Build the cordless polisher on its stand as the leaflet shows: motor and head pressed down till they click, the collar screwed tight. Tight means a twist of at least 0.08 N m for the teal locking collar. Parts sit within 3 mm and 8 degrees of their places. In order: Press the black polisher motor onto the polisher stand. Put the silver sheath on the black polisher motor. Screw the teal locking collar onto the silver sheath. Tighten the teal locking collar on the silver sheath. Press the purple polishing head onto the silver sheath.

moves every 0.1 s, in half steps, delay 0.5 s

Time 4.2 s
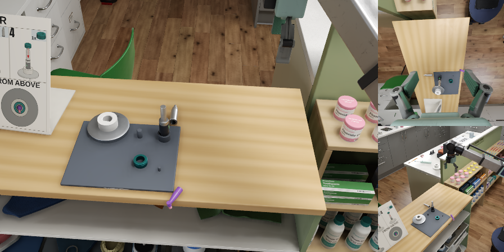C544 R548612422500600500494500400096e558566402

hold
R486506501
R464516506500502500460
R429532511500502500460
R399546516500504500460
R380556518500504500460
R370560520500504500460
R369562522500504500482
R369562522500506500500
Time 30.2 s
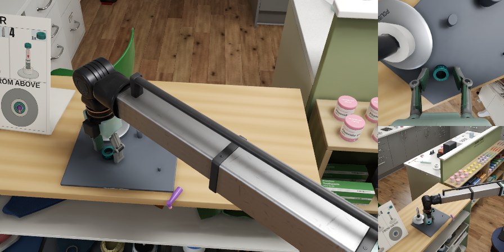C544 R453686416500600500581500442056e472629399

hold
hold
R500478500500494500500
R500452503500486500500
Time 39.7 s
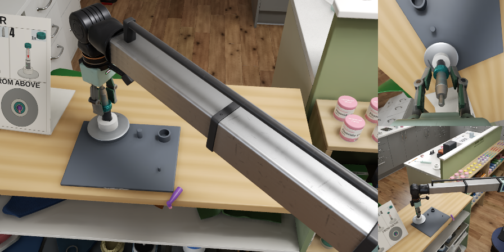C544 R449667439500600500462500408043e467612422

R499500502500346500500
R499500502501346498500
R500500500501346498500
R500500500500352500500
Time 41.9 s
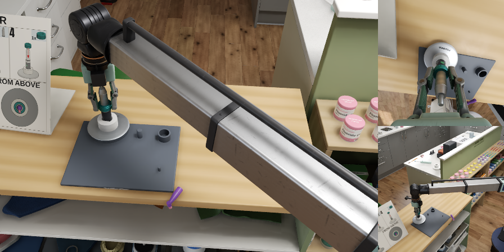C544 R449667439500600500600500506033e467612422

R501502498502656501500
R501502498499656502500
R501502498499654502500
R501502498499654502500
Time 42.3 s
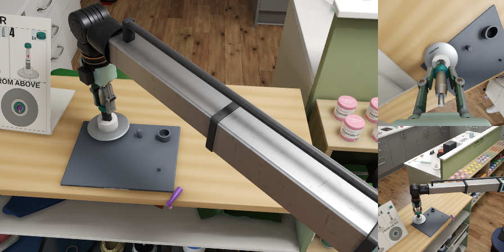C544 R449667439500600500568500426033e467612422

R501502498500654500500
R501500498500656500500
R501500498500656500500
R501500498499656502500
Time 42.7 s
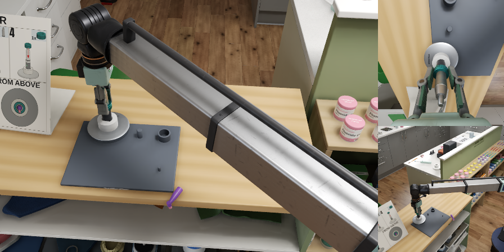C544 R449667439500600500485500401033e467612421

R500500500499654502500
R500500500499654502500
R500500500499654502500
R500500500500654500500
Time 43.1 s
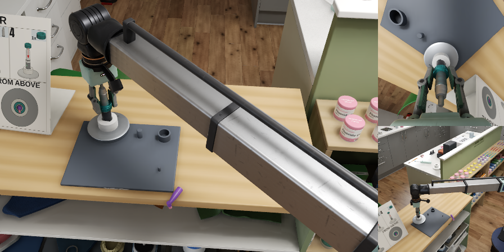C544 R449667439500600501414500449033e467613421

R500500500500656500500
R500500500500656500500
R500500500502656501500
R500500500502654501500
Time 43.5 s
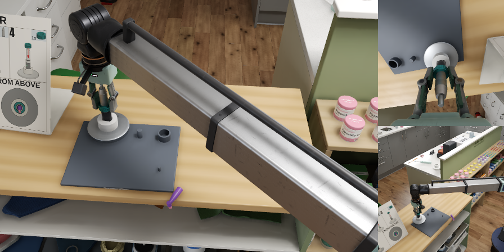C544 R449667439500600500406500535033e467613421

R500500500502648501500
R500500500500614500500
R500500500500576500510
R500500500500538500509
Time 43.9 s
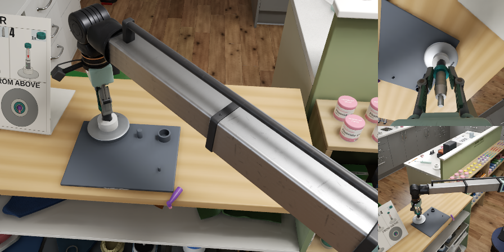C544 R449667439500600500468500595033e467613422

hold
hold
hold
hold
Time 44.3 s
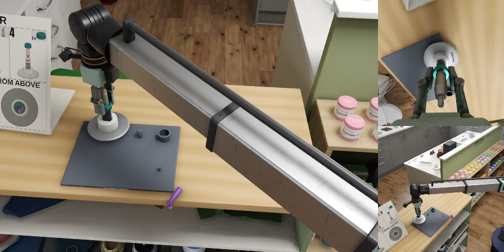C544 R449667439500600500544500590033e467613422

R500500500500450500500
R500500500500400500500
R500500500500360500500
R500500500500350500500
R501500498500346500500
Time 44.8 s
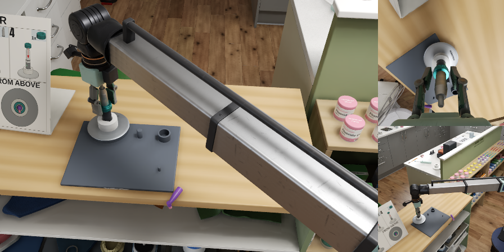C544 R449667439500600500554500584042e467613422

R501500498500346500500
R501500498501346498500
R500500500501346498500
R500500500501344498500
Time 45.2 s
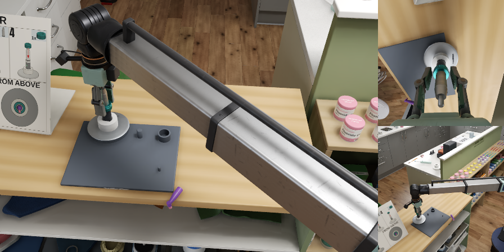C544 R449667439500600500514500599042e467613422

R500500500498344499500
R500500500498344499500
R500500500498346499500
R502500501500346500500
